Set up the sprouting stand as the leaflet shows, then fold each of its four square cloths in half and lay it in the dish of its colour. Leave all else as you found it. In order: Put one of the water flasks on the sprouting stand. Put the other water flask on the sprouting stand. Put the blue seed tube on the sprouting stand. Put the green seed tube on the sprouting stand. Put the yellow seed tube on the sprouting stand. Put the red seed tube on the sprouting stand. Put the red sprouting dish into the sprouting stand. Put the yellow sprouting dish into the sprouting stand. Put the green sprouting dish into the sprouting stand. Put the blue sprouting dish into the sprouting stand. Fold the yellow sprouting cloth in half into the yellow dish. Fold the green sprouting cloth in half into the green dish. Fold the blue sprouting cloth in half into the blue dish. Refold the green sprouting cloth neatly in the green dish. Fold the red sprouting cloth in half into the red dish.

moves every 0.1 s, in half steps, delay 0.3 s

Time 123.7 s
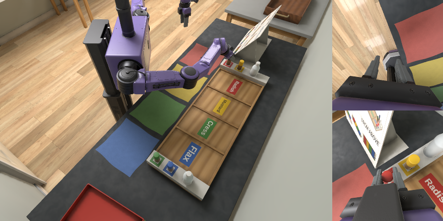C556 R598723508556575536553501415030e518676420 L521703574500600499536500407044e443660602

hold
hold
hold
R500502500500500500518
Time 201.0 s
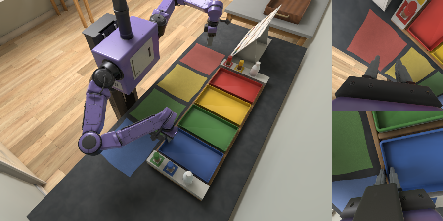C556 R492741369501600500583499444029e414686337 L559703521500600500489500401044e503659582

R500466500
R500444500e503484495
R500430500e507482496
R500432500
R500444500
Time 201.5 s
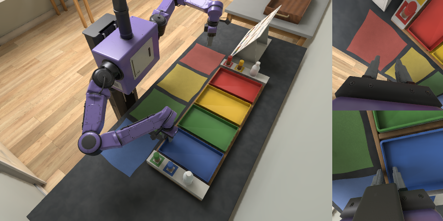C556 R492738369501600500583499444030e414685337 L559703521500600500489500401044e503659582

R500460500
hold
hold
hold
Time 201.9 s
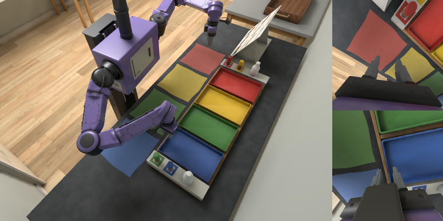C556 R492728369501600500583499443030e415682336 L559703521500600500489500401044e503659582

hold
B496500500
B484500500
B468500500
B453500500
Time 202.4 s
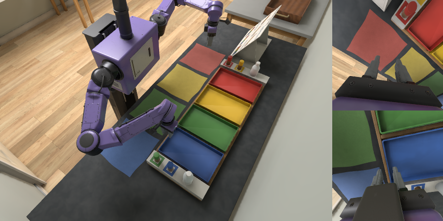C556 R492726369501600500583499444030e416681336 L559703521500600500489500401044e503659582

B445500500
B445500500
B453500500
B466500500
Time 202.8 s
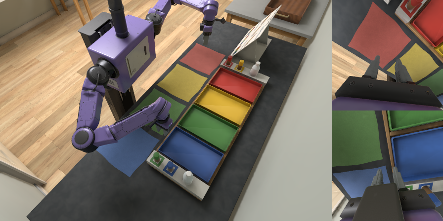C556 R483726374500600500583500444030e406681341 L550703526499600500489500401044e493659587

B483500500
hold
hold
hold
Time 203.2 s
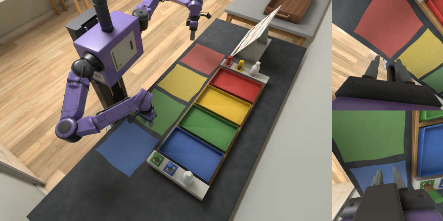C556 R465725384501600499583499444030e389681351 L532702536500600499489499401044e477659597

hold
hold
R505500514 L498504493500494500500
R516502527500500500503 L500512484500490500500
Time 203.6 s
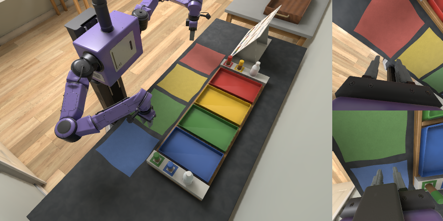C556 R466726384500600500583500444030e388681351 L532703536499600500489500401044e476659597

R526504550 L501522473500482500500
R532502566 L499528467500476500500
R538502583e581520513 L496532462500468500500
R543502588500502500503e587522517 L497536456500466500500
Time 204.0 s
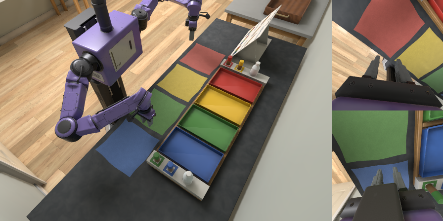C556 R466726386501600500583499444033e390681351 L532703535500600500491500400044e476659597

R546504593e597520526 L496538453500464500500
R546504593e596514530 L496538451500464500500
R545504595e595510533 L496538451500464500500
R545502595500500500504e593510539 L496538451500464500500
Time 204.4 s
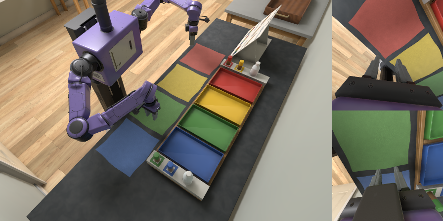C556 R472726398501600500582499443036e402684353 L531708530500600500507500400044e480661596

R545504597 L496538453500464500500
R545502595 L496538453501464498500
R545504597e585504554 L496538453499464498500
R545502595501500498504e582504559 L496538453498464499503
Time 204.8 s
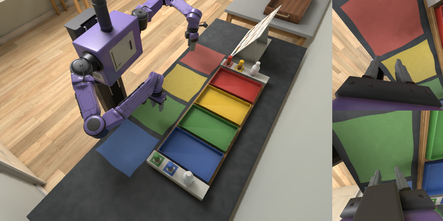C556 R479727413500600499582500443040e417686358 L531714522499600500527500404044e487663593

R545504597e577504562 L496538453498464499500
R545504595e573502567 L497538456500462500500
R545508595502502499500e568506572 L497538458500462500500
R544514592e561510574 L496540460500464500500
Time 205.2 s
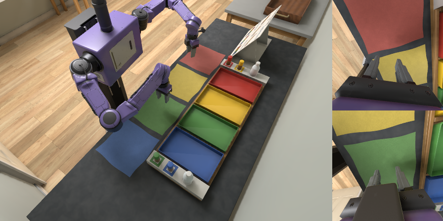C556 R486728428500600499582500443044e432686366 L530721514500600500546500411047e492665589

R542528590e552518576 L497546458500464500500
R540540585e544524576 L497554458500466500500
R534548573e531534570 L498558462501468498500
R530548560 L498552468501472498500
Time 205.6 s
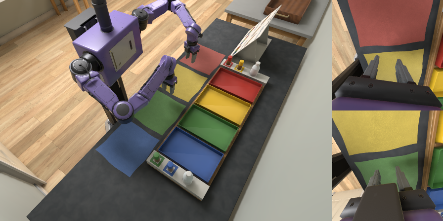C556 R494729443500600499582500442044e444686378 L530727507500600500564500423047e498668585

R522540543 L498542477501478498500
R515530531 L498528483498484499500
R508518517 L498516491498490499500
R504510507 L499508496
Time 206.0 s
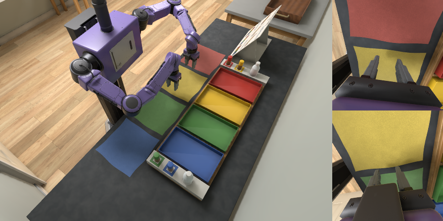C556 R500736456500600499581500442044e450691389 L530736501500600501577500436047e503672580

hold
hold
hold
R500506500 L500506500
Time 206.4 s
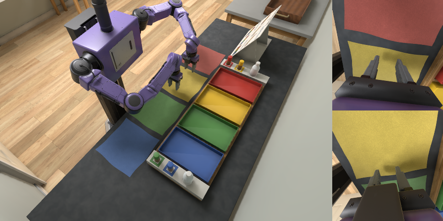C556 R502739460500600500581500442044e451693394 L529740499500600500581500442047e504674578

R500514500 L501514498
R501522498 L501520498
R501524498499500502500 L501522498
R501524498e495516505 L501522498
R501522498e495516505 L501522498
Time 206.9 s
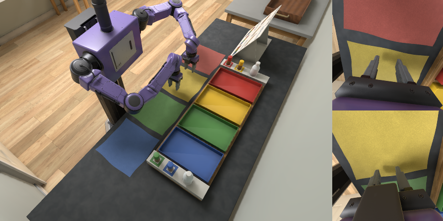C556 R502740460501600500581500442044e451693394 L529741499500600500581500442047e504674578

R500520500e491518502 L501520498
R501516498 L501516498
hold
hold
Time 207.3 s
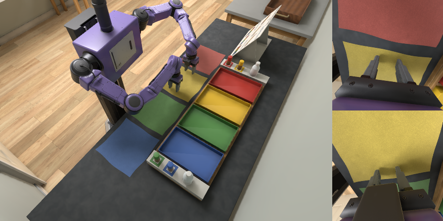C556 R502744460500600500581500442044e450695394 L530744499500600500581500442047e505675577

hold
hold
L500500500
R500504500 L500504500
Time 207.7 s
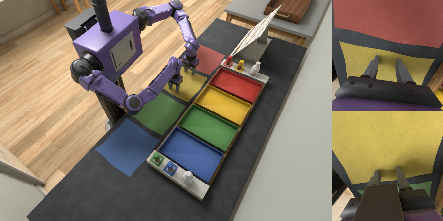C556 R502746460500600500581500442044e450697395 L530746498500600500581500442047e505676577

R500506500 L500506500
R498508499 L500508500
R498506499 L500508500
R498506499 L500508500
R500508500 L500508500502500501497
L500508500499500502496
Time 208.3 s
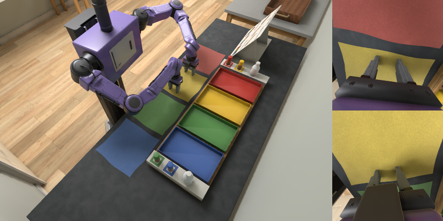C556 R502747460500600500581500442044e450697395 L530747498500600500581500442047e505676577

R500506500 L502506501
hold
L502506501500500500500
hold
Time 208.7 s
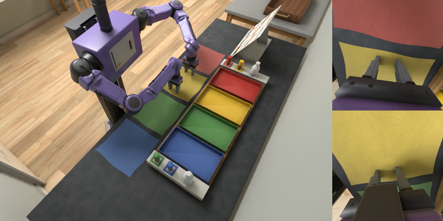C556 R502747460500600500581500442044e450697395 L530747498500600500581500442044e505676577

R498506499500500500496 L502506501500500500497
hold
hold
hold
R500504500500500500494 L500506500500500500493
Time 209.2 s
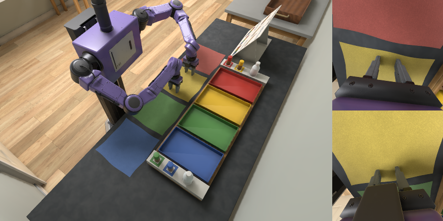C556 R502747460500600500581500442041e450697395 L530747498500600500581500442041e505676577

R500506500
hold
hold
R501506498500500500495 L502506501500500500495
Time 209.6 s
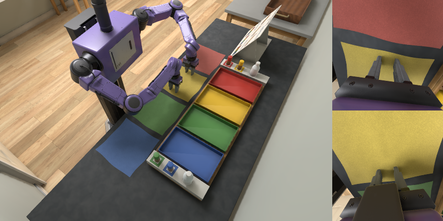C556 R502747460500600500581500442035e450697395 L530747498500600500581500442035e505676577

hold
R502504499
hold
R502506499500500500494 L502506501499500502494
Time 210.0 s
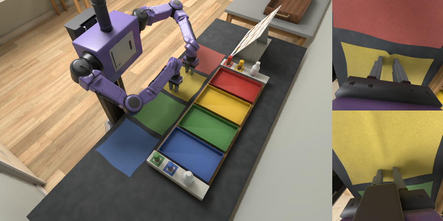C556 R502747460500600500581500442031e450697395 L530747498500600500581500442031e505676577

hold
hold
L500506500500500500500
R501506498500502500495 L500506500500500500495
hold
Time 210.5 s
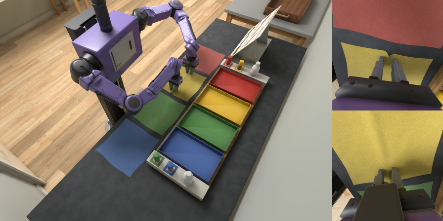C556 R502747460500600500581500442025e450697394 L530747498500600500581500442025e505676577

hold
L500508500
R501506498499500502494 L500506500500500500494
hold
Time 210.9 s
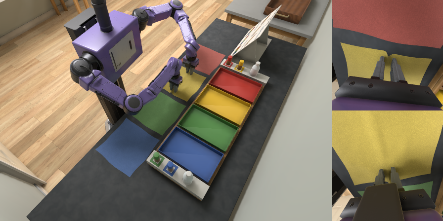C556 R502747460500600500581500442021e450697394 L530747498500600500581500442021e505676577

hold
hold
R501504498500500500492 L502508501499500502492
R501506498500500500492 L502506501499500502492
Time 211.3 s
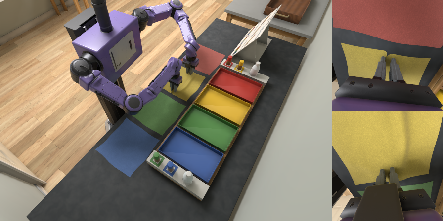C556 R502747460500600500581500441016e450697394 L530747498500600500581500442015e505676577

hold
hold
L502506501502500501495
hold
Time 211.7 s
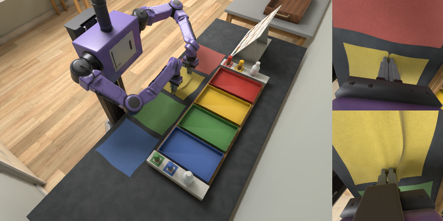C556 R502747460500600500581500442009e450697394 L530747498500600500581500442006e505676577

hold
L501506502500500500500
hold
hold
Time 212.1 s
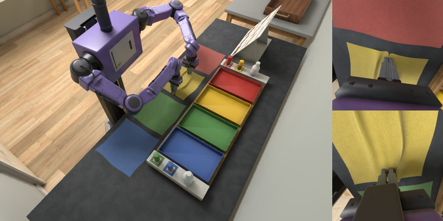C556 R502747460500600500581500442009e450697394 L530747498500600500581500442002e505676576

L501508502
hold
L501506502
hold
hold
hold
hold
L501508502
hold
L501506502
hold
hold
hold
L501508502
hold
L501506502
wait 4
L501508502
hold
L501506502
hold
hold
hold
L501508502
hold
L501506502
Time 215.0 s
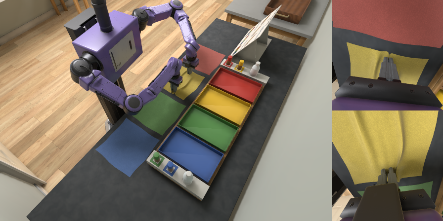C556 R502747460500600500581500442009e450697394 L530747498500600500581500441002e505676577

hold
hold
hold
hold
L501508502
hold
L501506502
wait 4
L501508502
hold
L501506502
hold
hold
hold
R501500498 L501502502
R501494498 L501496502
R501486498 L501488502
R501478498 L502478501
R499472498 L500470500
R498470499500500500495 L500468500
R500466500e507484498 L500466500
R500466500e506486500 L500466500
